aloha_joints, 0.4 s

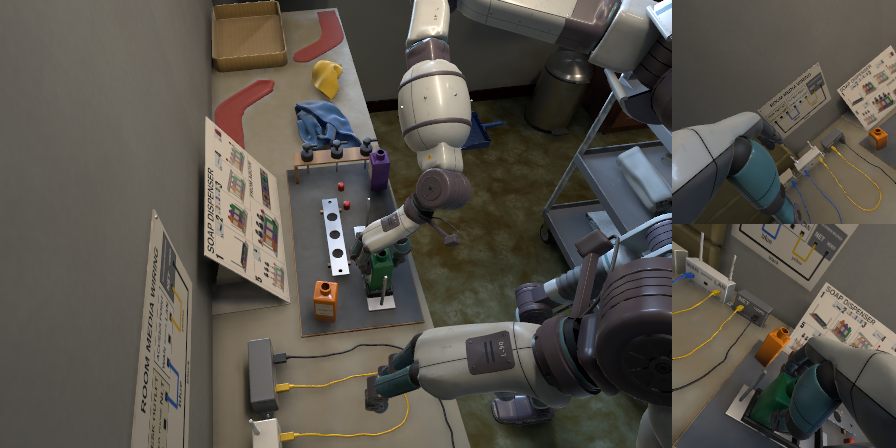R joints 119 28 -124 123 37 -67 107, 592 7 124, -1 -1 -100, 99 14 -1, 44, tips 22 25 153, 34 89 154, 9 90 154. L joints 71 74 -14 124 77 -98 37, 567 413 513, 0 0 -100, -100 0 0, 119, tips 21 13 152, 30 -130 154, 6 -130 154. Torso joints 490. Base. Camera 685 579 1054, 1 -59 -81, -100 -2 0
[1.232, 1.296, -0.238, 2.167, 1.336, -1.702, 0.642, 1.00, 0.021, 0.013, 0.152, 0.030, -0.130, 0.154, 0.006, -0.130, 0.154, 2.070, 0.494, -2.167, 2.154, 0.645, -1.163, 1.863, 0.37, 0.022, 0.025, 0.153, 0.034, 0.089, 0.154, 0.009, 0.090, 0.154, 0.490, 0.000, 0.000, 0.000]

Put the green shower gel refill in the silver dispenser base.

[1.233, 1.297, -0.238, 2.167, 1.336, -1.703, 0.642, 1.00, 0.021, 0.013, 0.152, 0.030, -0.130, 0.154, 0.006, -0.130, 0.154, 2.068, 0.488, -2.178, 2.148, 0.634, -1.157, 1.874, 0.24, 0.024, 0.054, 0.146, 0.032, 0.074, 0.151, 0.008, 0.076, 0.150, 0.489, 0.000, 0.000, 0.000]
